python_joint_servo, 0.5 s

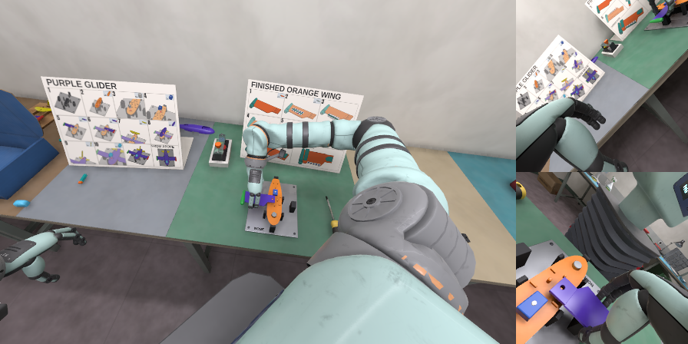R joints 41 73 -51 108 -98 96 53, 333 -273 858, -2 0 -100, -68 73 1, 39, tips 13 10 105, 18 63 105, 3 62 105. L joints 68 76 -74 126 76 -50 44, 430 168 932, 0 1 -100, -70 71 1, 58, tips 12 -4 104, 18 -75 106, 3 -75 106. Torso joints 259. Base. Head -40 46. Camera 110 -52 1381, 45 -44 -77, -64 -77 7
right.servo_j([0.711, 1.268, -0.898, 1.880, -1.712, 1.681, 0.925])
right.gripper.move(0.039)
right.move_thumb(0.013, 0.010, 0.105)
right.move_index(0.018, 0.063, 0.105)
right.move_middle(0.003, 0.062, 0.105)
left.servo_j([1.191, 1.330, -1.288, 2.207, 1.318, -0.871, 0.765])
left.gripper.move(0.058)
left.move_thumb(0.012, -0.004, 0.104)
left.move_index(0.018, -0.075, 0.106)
left.move_middle(0.003, -0.075, 0.106)
torso.move(0.259)
base.move(0.000, 0.000, 0.000)
head.move(-0.695, 0.804)

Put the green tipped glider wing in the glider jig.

right.servo_j([0.705, 1.254, -0.907, 1.863, -1.722, 1.671, 0.918])
right.gripper.move(0.031)
right.move_thumb(0.013, 0.013, 0.105)
right.move_index(0.018, 0.061, 0.105)
right.move_middle(0.003, 0.061, 0.105)
left.move_thumb(0.013, -0.003, 0.104)
left.move_middle(0.004, -0.075, 0.106)
head.move(-0.697, 0.804)
